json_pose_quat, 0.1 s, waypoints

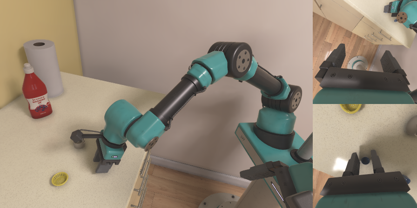R 821 57 25, 36 10 -93, 25 -97 0, 32. L 528 323 243, 54 -31 -78, -12 -95 30, 94. Camera 761 458 567, -18 -78 -60, -98 14 11
{"right": {"position": [0.821, 0.057, 0.025], "rotation": [0.025, -0.974, -0.123, -0.189], "gripper": 0.032}, "left": {"position": [0.528, 0.323, 0.243], "rotation": [0.163, 0.944, -0.012, 0.287], "gripper": 0.094}}

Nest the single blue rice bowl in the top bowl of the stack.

{"right": {"position": [0.821, 0.057, 0.024], "rotation": [0.024, -0.975, -0.116, -0.190], "gripper": 0.031}}
